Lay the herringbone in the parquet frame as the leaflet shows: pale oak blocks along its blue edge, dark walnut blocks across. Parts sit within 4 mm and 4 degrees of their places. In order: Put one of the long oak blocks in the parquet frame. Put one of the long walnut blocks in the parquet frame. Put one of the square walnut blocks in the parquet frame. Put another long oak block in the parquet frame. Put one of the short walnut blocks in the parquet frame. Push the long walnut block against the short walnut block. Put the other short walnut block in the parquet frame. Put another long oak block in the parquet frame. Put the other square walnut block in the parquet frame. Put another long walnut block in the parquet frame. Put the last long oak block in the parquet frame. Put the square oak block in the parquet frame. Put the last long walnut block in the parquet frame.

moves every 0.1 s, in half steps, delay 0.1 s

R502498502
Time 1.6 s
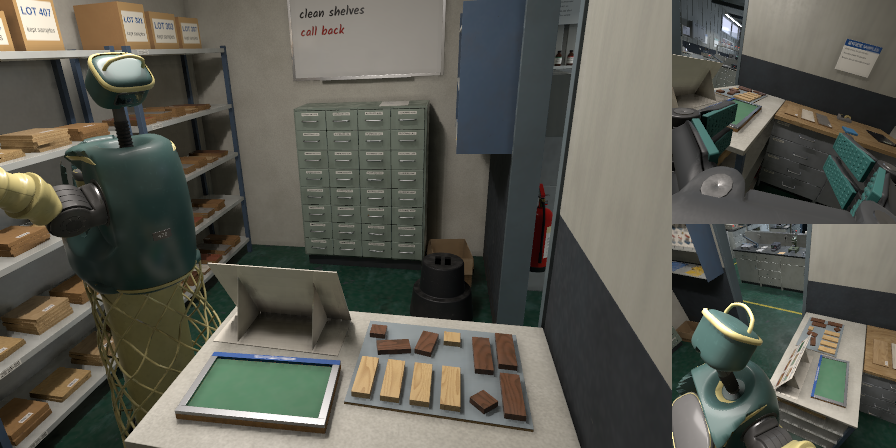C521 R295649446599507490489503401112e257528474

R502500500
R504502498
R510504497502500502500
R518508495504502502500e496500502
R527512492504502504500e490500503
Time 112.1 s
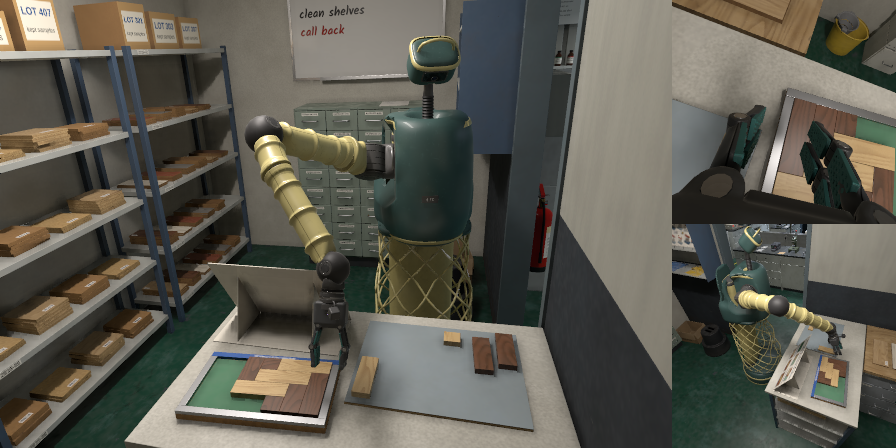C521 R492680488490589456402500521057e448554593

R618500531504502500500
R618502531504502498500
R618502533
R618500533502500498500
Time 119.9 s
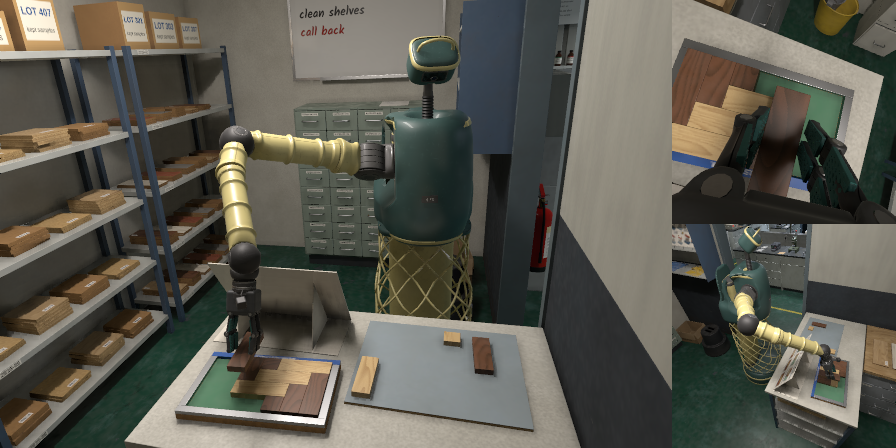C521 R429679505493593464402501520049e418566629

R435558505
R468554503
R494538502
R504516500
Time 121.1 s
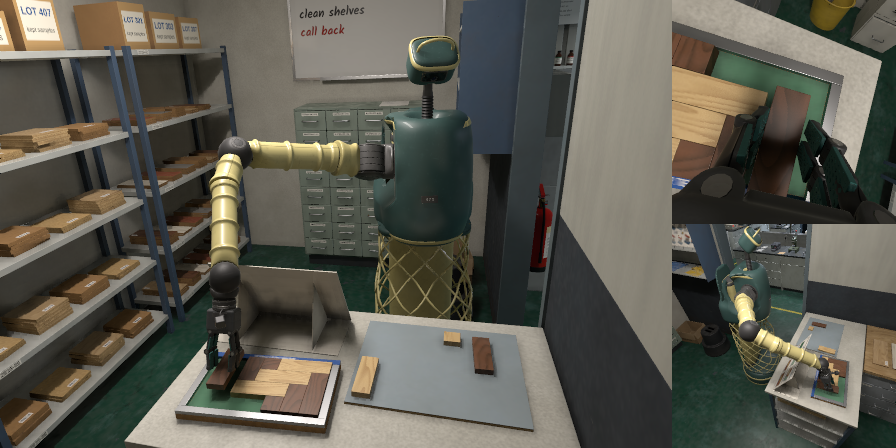C521 R416692506493593464402500520049e416575629

hold
hold
R506504500
R512510499
R510516499498498502500
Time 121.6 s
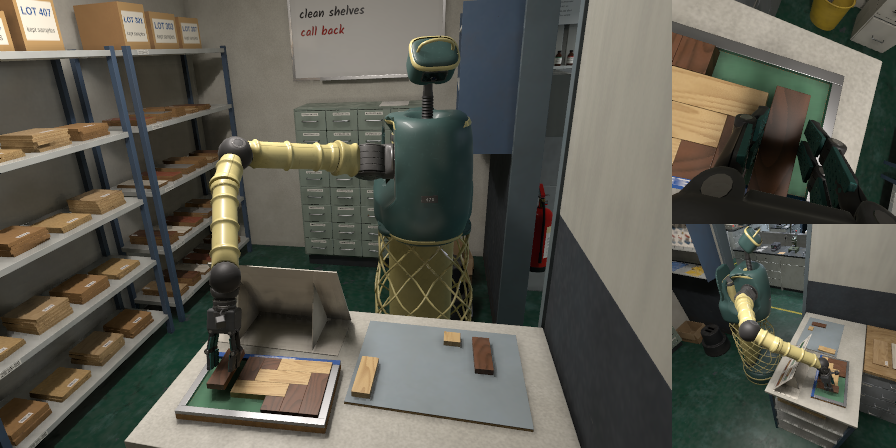C521 R417692506493593464402500520049e416575629

R504518500
R502516502500500500500
R502510502
R508504505
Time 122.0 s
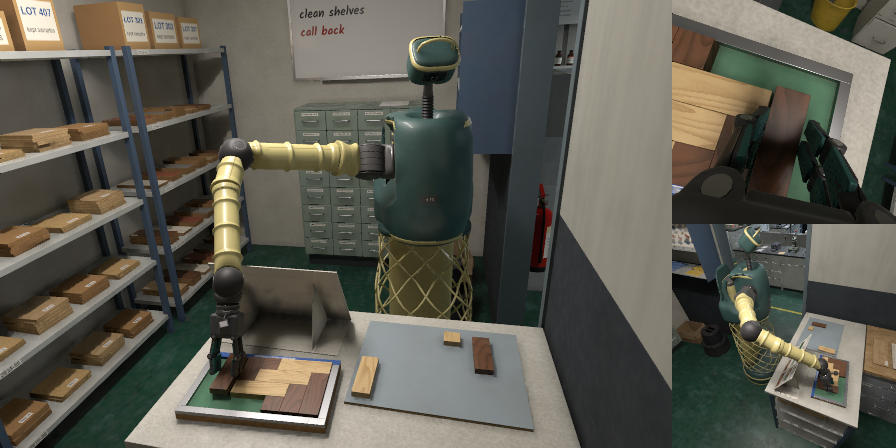C521 R418696506493593463402500519049e417576627

R511502507
R511500507
R510498507
R508498505
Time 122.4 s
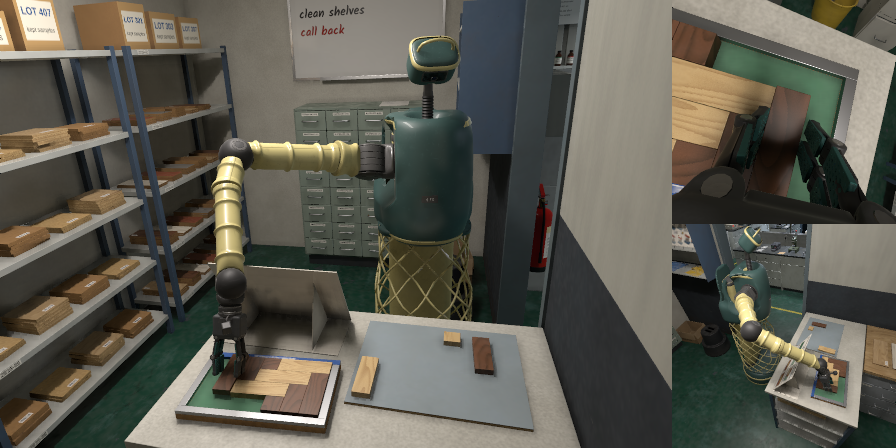C521 R419697507492593463402500520049e417576627

R508498505
hold
hold
R504496500500500500500
hold
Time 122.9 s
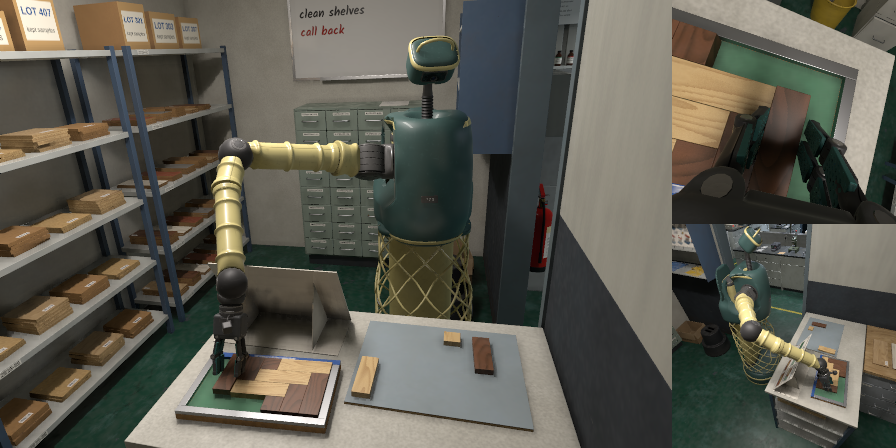C521 R419697507492592463402499520049e417575627

hold
hold
R502498500500500500500
hold
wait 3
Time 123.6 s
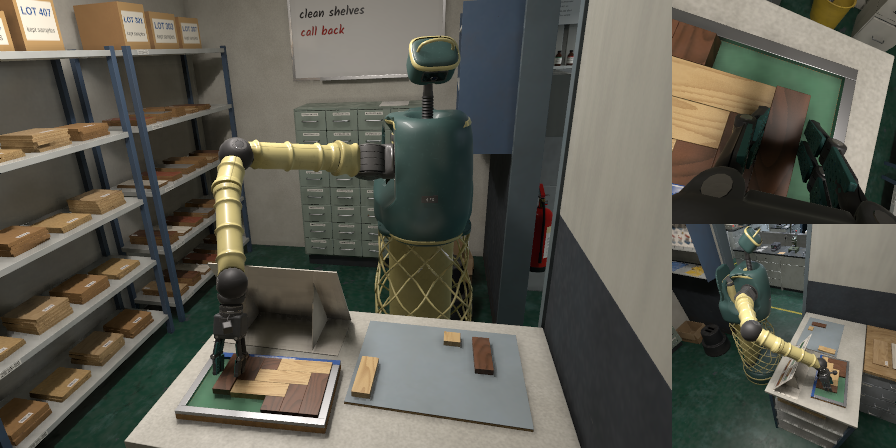C521 R419697507492592463402499520049e417575627

R502498500500500500515
hold
hold
hold
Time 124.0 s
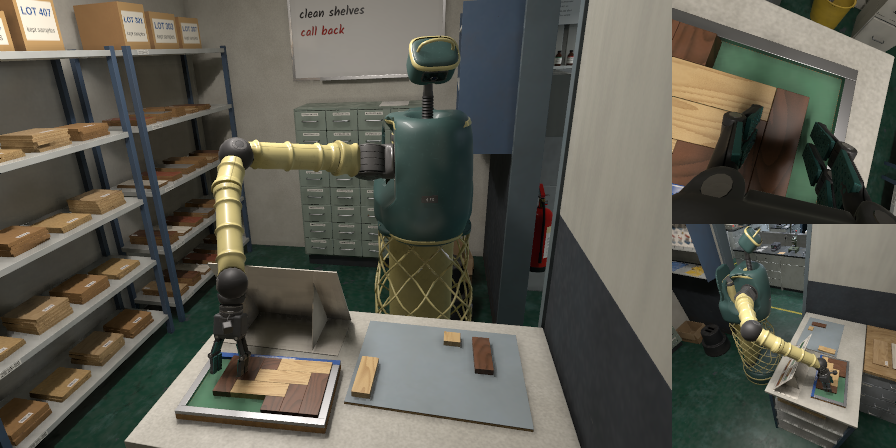C521 R419697507492592463402499520064e417575627

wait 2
R506484502500500498500
R514468503
R530448502
R548438498
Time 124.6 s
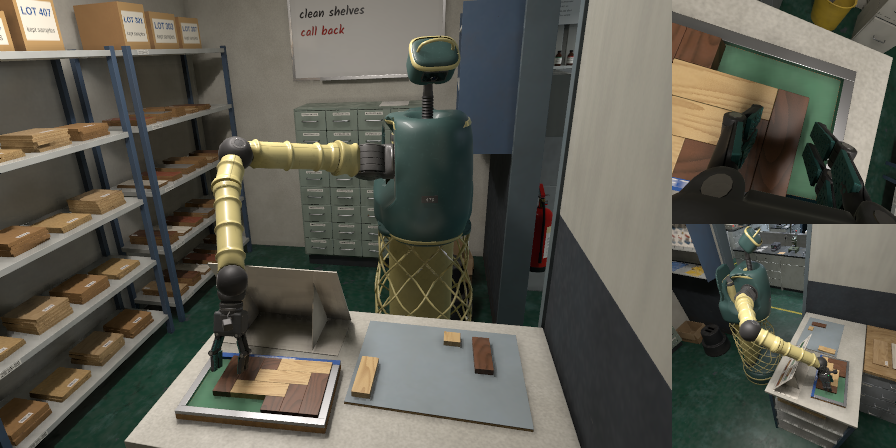C521 R421694507493593463402500520064e416574629

R579444494502500500500
R605462492504502500500
R619480493506504500500
R623492492504504498500
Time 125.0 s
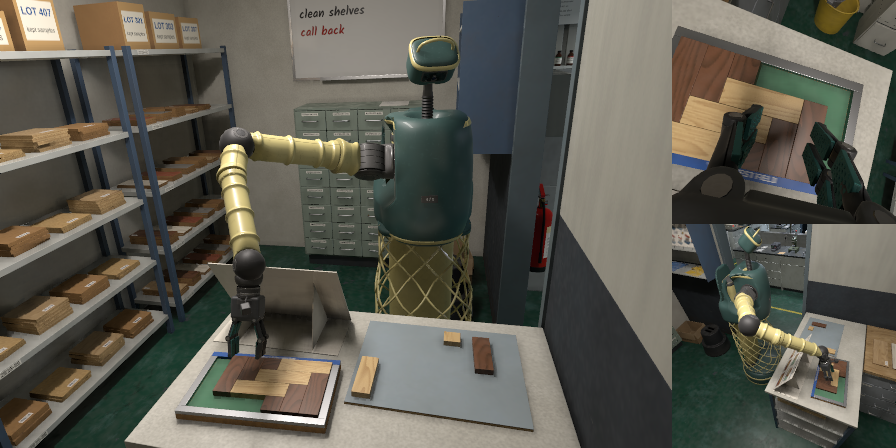C521 R437683506492593464402500520064e419566627

R623500494504502498500
R623500494504502498500
R623498492504504498500
R623500494504504498500
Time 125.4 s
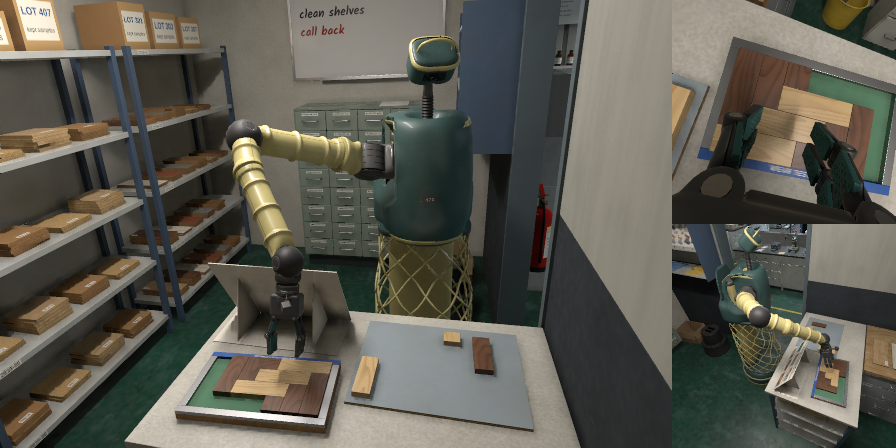C521 R463682505492594467403499523064e429559614

R623500494504502498500
R621502493504502498500
R621510493504502498500
R615522493502502498500
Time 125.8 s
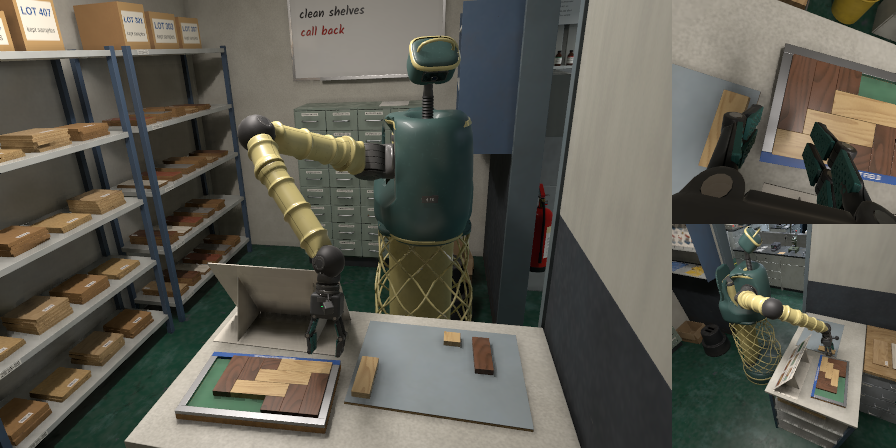C521 R490683504491595470403499526064e442554599

R591542495502502498500
R562554497
R530552500
R508538501
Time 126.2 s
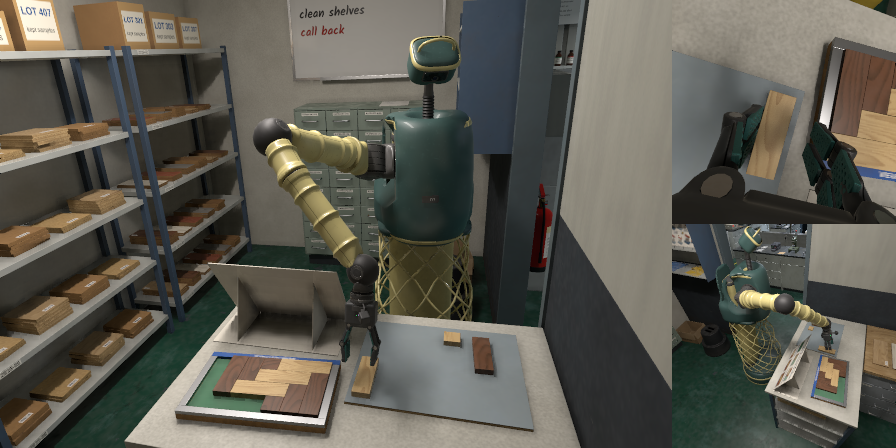C521 R510691502491596472404499527064e455557586

R500518500
hold
hold
hold
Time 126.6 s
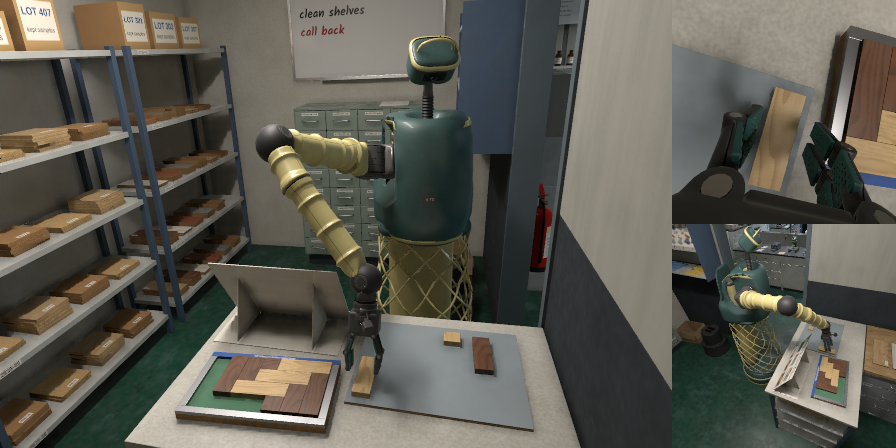C521 R511696502492596472404500527064e456560583

R502506500
R502512500
R502518500
R504520498
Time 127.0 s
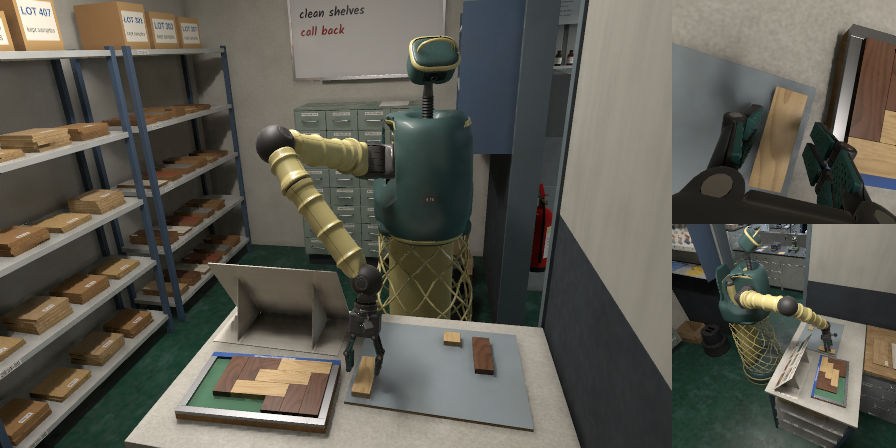C521 R512698502492596472404500527064e456560583

R502518500
R502514500
R502510500
hold
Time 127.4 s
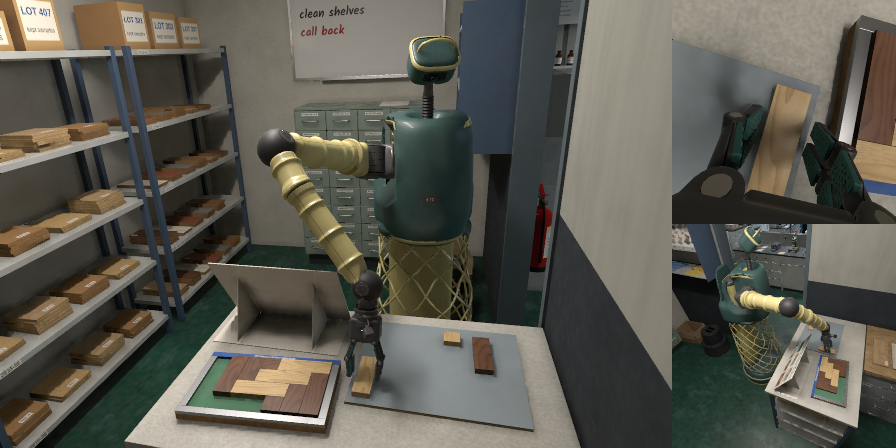C521 R512702502492596472404500527064e457563581

R500500500
R500500502500500500475
hold
hold
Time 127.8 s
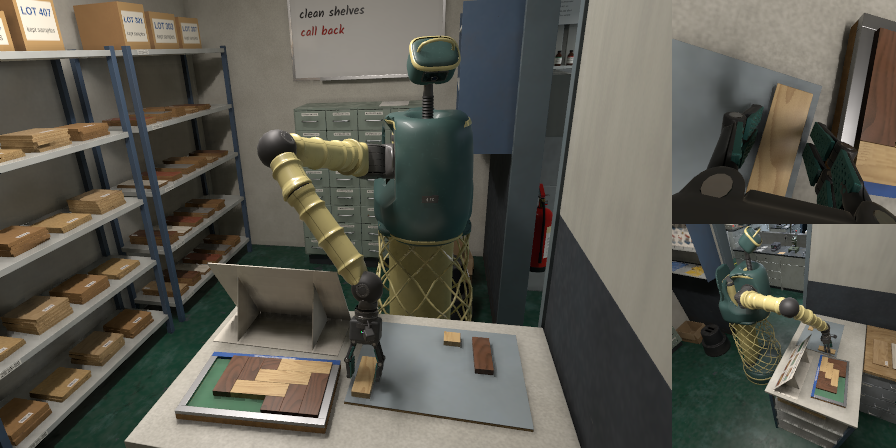C521 R512702502492596472404500527064e457563581

hold
hold
hold
R500482500
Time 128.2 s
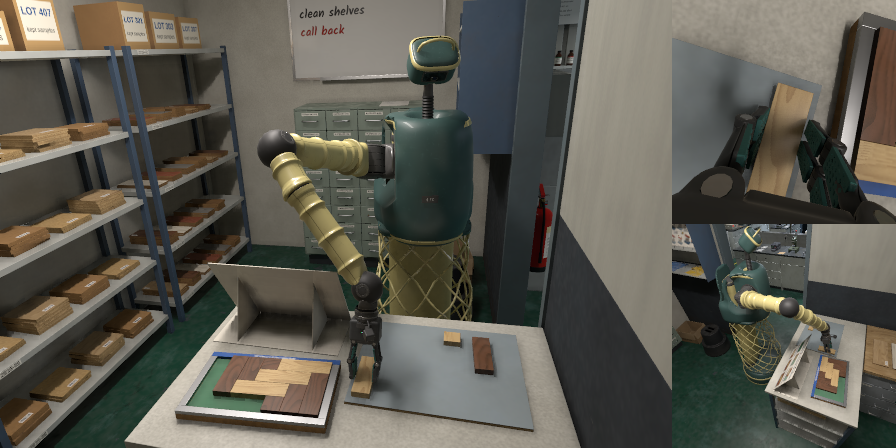C521 R512702502492596472404500527049e457563581

R498464498
R488438497
R472420494500504500500
R447420488500518500500
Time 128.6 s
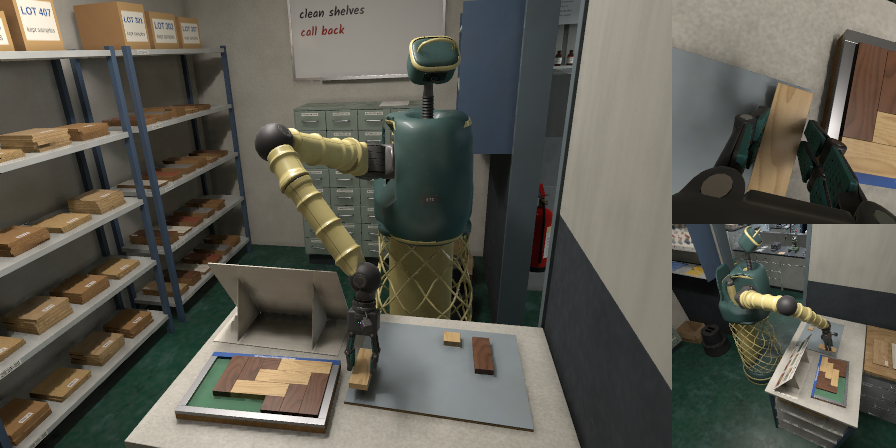C521 R510693502492596472404500527049e455559584

R421436484500536500500
R405460479502548502500
R400480476502552502500
R398492474500556502500
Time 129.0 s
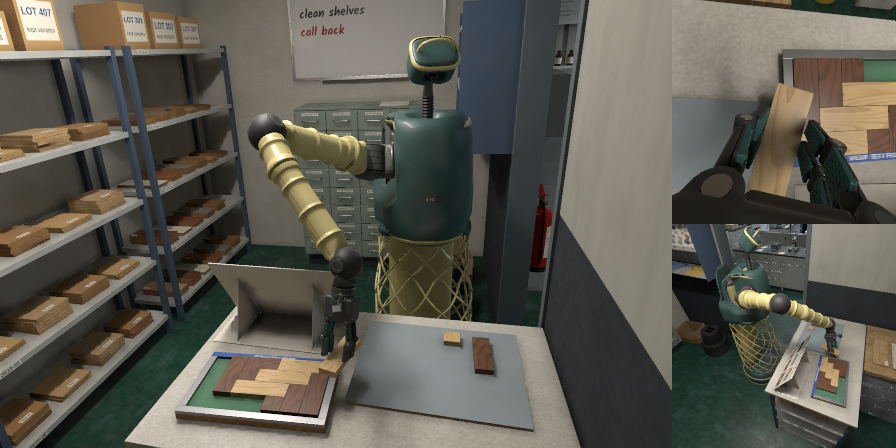C521 R492681498484596476415500553049e450553592

R396498476498556502500
R395500478500556502500
R395498478500556500500
R397498478500554500500
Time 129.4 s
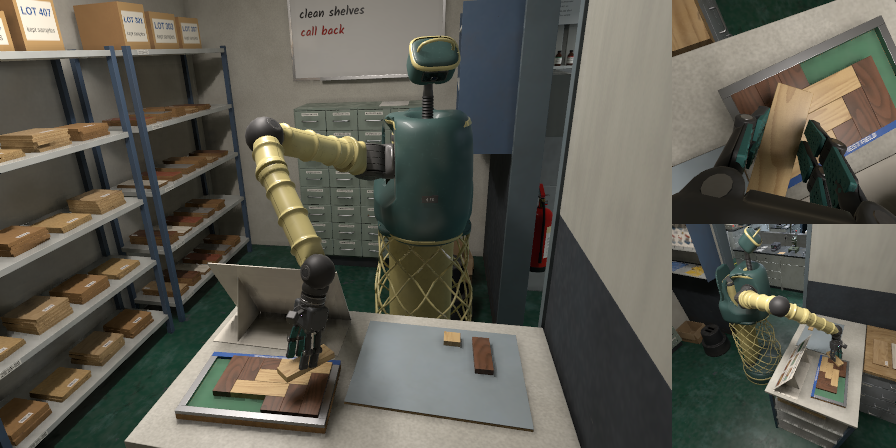C521 R469680492476596485445500584049e447555593

R397500478500554502500
R397498478500556502500
R397500478500556502500
R397504478498554502500
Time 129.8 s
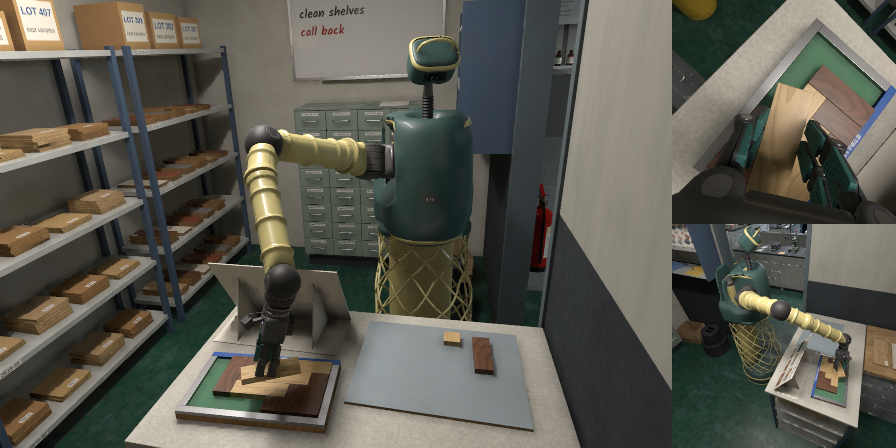C521 R445680487472596496485499599049e446561591

R401512478500550502500
R413528481500536502500
R433544485500520502500
R463546491498508504500
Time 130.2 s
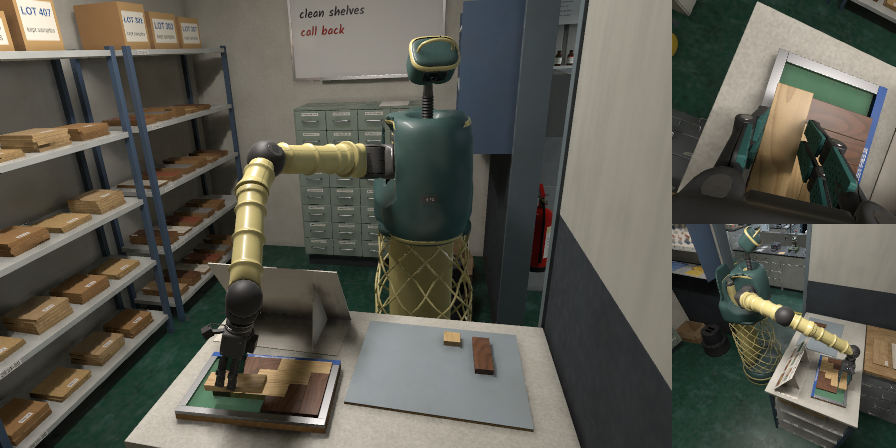C521 R425685483472596506518499598049e448572586

R486536497
R500516500
hold
R504498500
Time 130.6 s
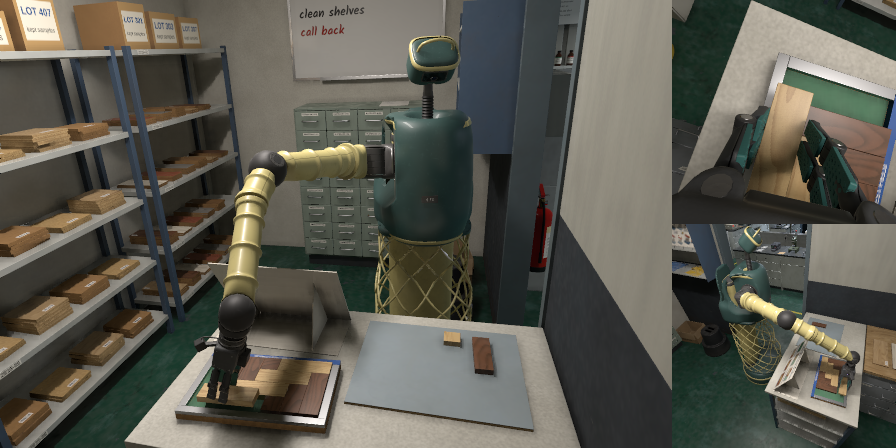C521 R421692482470595506519500598049e449579584

hold
hold
hold
R508506503500500498500
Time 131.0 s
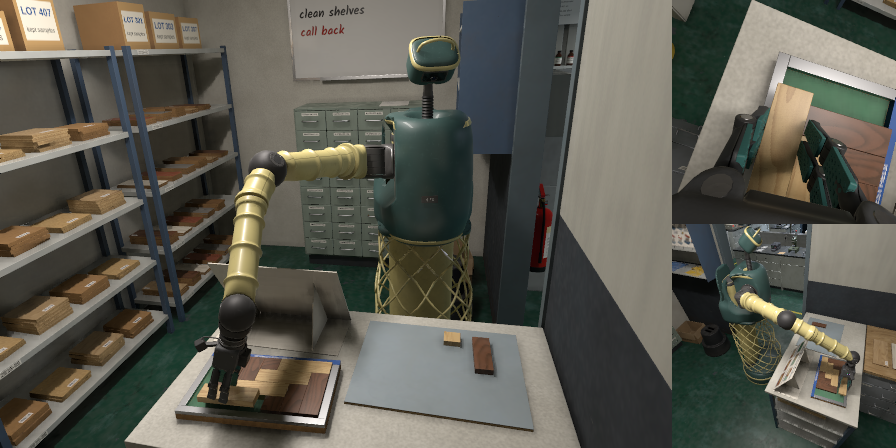C521 R421692482471595506519500598049e449579584

R512516503
R508520501
R504516500500498500500
R502508504
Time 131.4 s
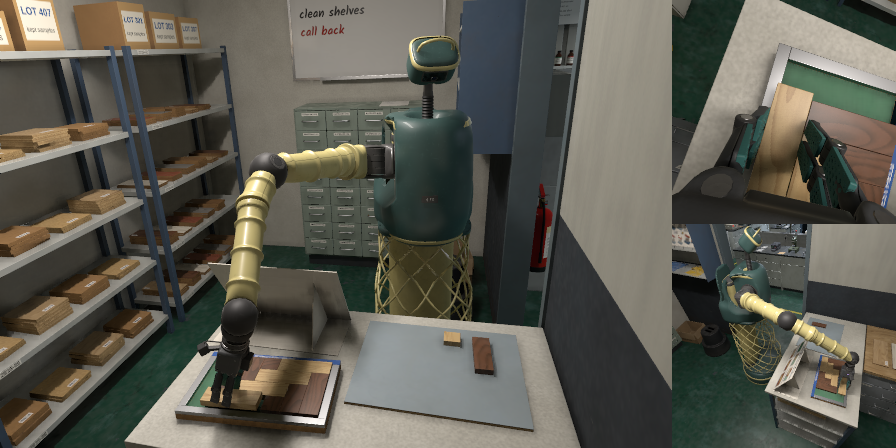C521 R423695482471596506519500598049e449580583

R503502508
R503498510
R503498510
R502502506
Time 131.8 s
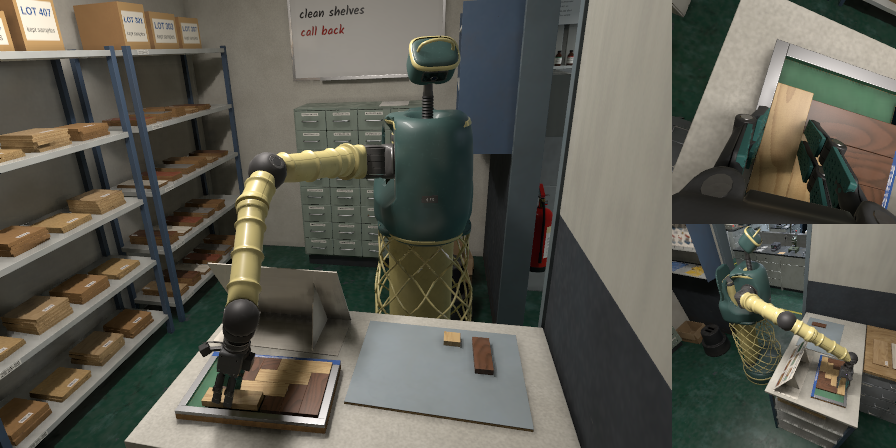C521 R423696483471596505518500598049e448580584

R502506504
R506506504
R508504503
R512504503
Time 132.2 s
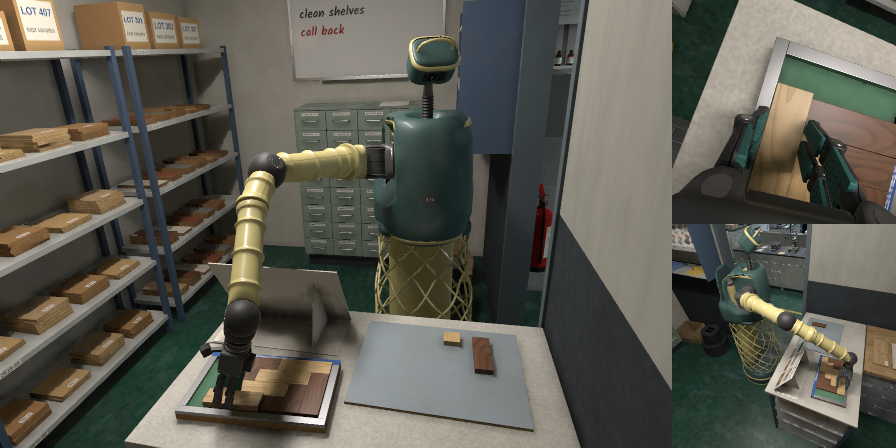C521 R423697483471596505518501598049e448580584

R514502503
R510500503
hold
hold
R502496502500500500500
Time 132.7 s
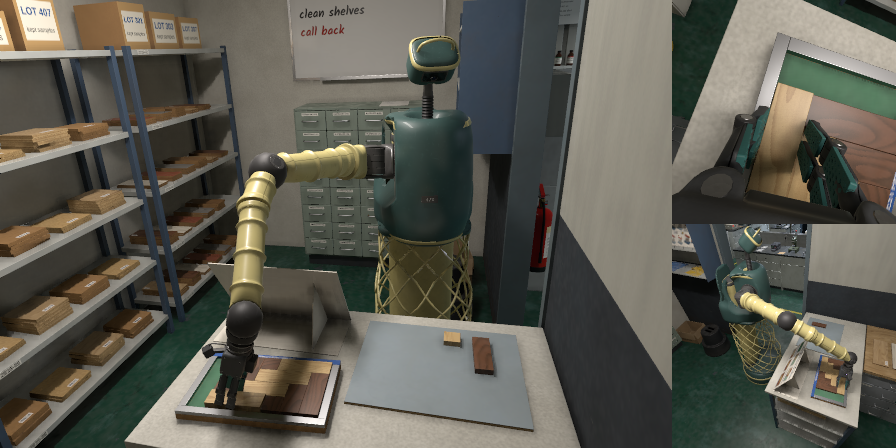C521 R425698483471596505518501598049e448580583

hold
hold
hold
R502498500500500500500
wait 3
R502498502500500500515
hold
